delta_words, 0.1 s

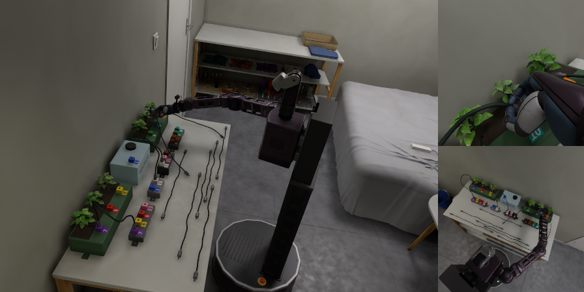R -249 937 1591, -63 35 -69, -68 19 71, 0, tips 13 31 90, 16 44 92, 5 38 53, -9 36 47, -18 35 42. Base. Camera 1075, 7 57 82, 99 -12 0

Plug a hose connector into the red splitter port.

R right 0t502508497i501492496r500500500l501499501 B500500500
